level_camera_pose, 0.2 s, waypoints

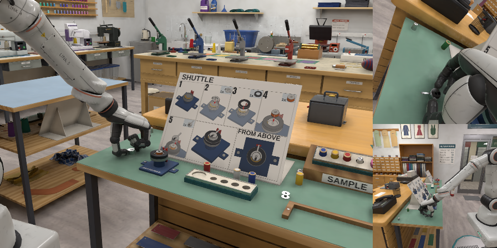R -180 448 1045, 3 100 3, 77 -5 63, 14, tips 24 41 155, 24 92 157, 9 62 105, -14 57 94, -31 56 84. Camera 447, 1 31 95, 100 -2 0
R455612511503600503577495563014t500500500i500500500m500500500r500500500l500500500

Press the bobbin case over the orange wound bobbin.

R455611511504600503577495563010t500501500i501495500l500501500
